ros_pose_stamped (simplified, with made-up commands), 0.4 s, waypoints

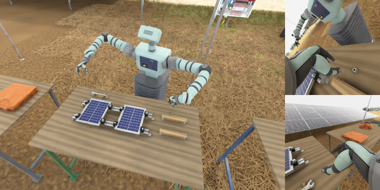R 517 -471 191, 49 50 -71, 71 -70 -1, 35, tips 13 7 105, 13 71 105, 5 36 62. L 414 358 117, -2 -5 -100, 40 92 -6, 15, tips 13 -21 104, 13 -59 105, 5 -37 62. Base. Camera 1214 485 966, -64 -31 -70, -46 89 3
right_pose: {position: {x: 0.5170, y: -0.4710, z: 0.1906}, orientation: {x: -0.854, y: -0.358, z: -0.348, w: 0.149}}
right_gripper: {position: 0.0346}
right_thumb: {thumb_x: 0.0131, thumb_y: 0.0066, thumb_z: 0.1046}
right_index: {index_x: 0.0132, index_y: 0.0712, index_z: 0.1055}
right_middle: {middle_x: 0.0054, middle_y: 0.0364, middle_z: 0.0619}
left_pose: {position: {x: 0.4143, y: 0.3580, z: 0.1171}, orientation: {x: -0.202, y: -0.979, z: 0.028, w: 0.004}}
left_gripper: {position: 0.0145}
left_thumb: {thumb_x: 0.0130, thumb_y: -0.0205, thumb_z: 0.1041}
left_index: {index_x: 0.0131, index_y: -0.0586, index_z: 0.1049}
left_middle: {middle_x: 0.0054, middle_y: -0.0366, middle_z: 0.0621}
base: {forward: 0.0000, left: 0.0000, turn_left: 0.000}

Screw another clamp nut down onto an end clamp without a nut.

right_pose: {position: {x: 0.5167, y: -0.4708, z: 0.1910}, orientation: {x: -0.854, y: -0.358, z: -0.347, w: 0.149}}
right_gripper: {position: 0.0348}
right_index: {index_x: 0.0132, index_y: 0.0716, index_z: 0.1055}
right_middle: {middle_x: 0.0054, middle_y: 0.0367, middle_z: 0.0620}
left_pose: {position: {x: 0.4019, y: 0.3713, z: 0.1169}, orientation: {x: -0.009, y: -1.000, z: 0.030, w: 0.002}}
left_thumb: {thumb_x: 0.0132, thumb_y: -0.0204, thumb_z: 0.1041}
left_index: {index_x: 0.0130, index_y: -0.0587, index_z: 0.1049}
left_middle: {middle_x: 0.0054, middle_y: -0.0363, middle_z: 0.0614}
